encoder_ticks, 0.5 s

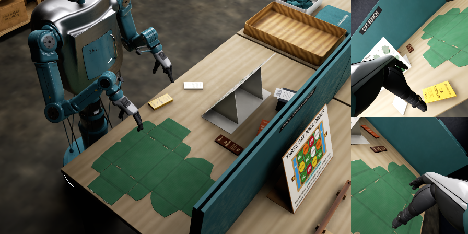R joints 26 21 -26 124 12 -102 33, 453 -173 1022, 0 0 -100, 100 0 0, 96, tips 15 -12 123, 21 106 124, 4 101 125. L joints -1 16 -13 142 3 -99 20, 355 205 986, 0 0 -100, -100 0 0, 72, tips 15 12 123, 16 -105 124, 6 -43 74. Torso joints 405. Base. Camera 1277 -1084 2300, -38 59 -71, 81 58 4
2349,2285,1754,3460,2186,891,2426,96,15,-12,123,21,106,124,4,101,125,2041,2227,1904,3667,2085,923,2280,72,15,12,123,16,-105,124,6,-43,74,405,0,0,2048

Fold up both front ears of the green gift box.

2349,2285,1754,3460,2186,891,2426,72,15,-12,123,16,106,124,6,43,78,2041,2227,1904,3667,2085,923,2280,72,15,12,123,16,-106,124,6,-44,74,405,0,0,2048
